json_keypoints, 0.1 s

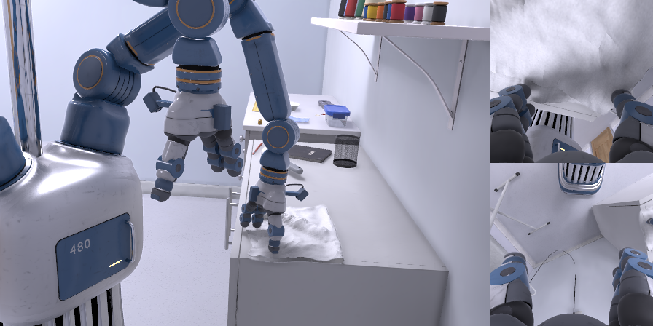R 490 -80 1120, 0 0 -100, 0 100 0, 115, tips 0 -72 116, 15 70 117, -15 70 117. L 402 268 880, -8 -11 -99, 81 -58 0, 104, tips 0 64 116, 15 -61 118, -15 -63 117. Camera 891 -589 1336, -51 81 -29, 84 55 5
{"right": {"points": [490.4, -79.7, 1240.3, 490.2, -147.0, 1120.3, 490.2, -12.4, 1120.2], "thumb": [0.0, -71.6, 115.8], "index": [15.3, 70.4, 117.4], "middle": [-15.3, 70.4, 117.4]}, "left": {"points": [411.9, 281.7, 998.5, 452.7, 232.2, 879.7, 351.9, 303.9, 879.6], "thumb": [0.0, 64.1, 116.4], "index": [15.5, -61.4, 117.7], "middle": [-15.4, -62.9, 117.2]}}

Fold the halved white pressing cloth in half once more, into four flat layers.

{"right": {"points": [490.0, -79.9, 1240.4, 489.9, -147.2, 1120.4, 489.9, -12.6, 1120.4]}, "left": {"points": [409.9, 283.0, 1014.0, 451.4, 233.9, 895.2, 350.4, 306.4, 895.0], "thumb": [0.0, 63.9, 116.5], "index": [15.5, -63.0, 117.5], "middle": [-15.4, -62.7, 117.4]}}
